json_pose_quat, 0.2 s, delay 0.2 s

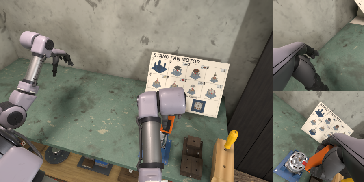R 494 -425 247, -1 -1 -100, 99 17 -1, 36, tips 15 21 124, 23 72 125, 5 72 125, -13 72 122, -32 67 110. L 598 176 236, 0 0 -100, -100 0 0, 96, tips 15 12 123, 26 -105 124, 5 -106 125, -16 -106 122, -40 -102 103. Base. Camera -10 -533 810, 69 32 -64, 44 -90 2
{"right": {"position": [0.494, -0.425, 0.247], "rotation": [0.000, 0.645, 0.764, -0.004], "gripper": 0.036, "thumb": [0.015, 0.021, 0.124], "index": [0.023, 0.072, 0.125], "middle": [0.005, 0.072, 0.125], "ring": [-0.013, 0.072, 0.122], "little": [-0.032, 0.067, 0.110]}, "left": {"position": [0.598, 0.176, 0.236], "rotation": [0.000, 0.707, -0.707, 0.001], "gripper": 0.096, "thumb": [0.015, 0.012, 0.123], "index": [0.026, -0.105, 0.124], "middle": [0.005, -0.106, 0.125], "ring": [-0.016, -0.106, 0.122], "little": [-0.040, -0.102, 0.103]}, "base": [0.000, 0.000, 0.000]}

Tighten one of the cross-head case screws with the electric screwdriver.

{"right": {"position": [0.491, -0.424, 0.238], "rotation": [-0.004, 0.646, 0.763, -0.006], "gripper": 0.021, "thumb": [0.019, 0.058, 0.110], "index": [0.021, 0.051, 0.119], "middle": [0.005, 0.060, 0.122], "ring": [-0.013, 0.067, 0.121], "little": [-0.033, 0.066, 0.110]}, "left": {"position": [0.597, 0.177, 0.236], "rotation": [0.000, 0.707, -0.707, 0.000]}}
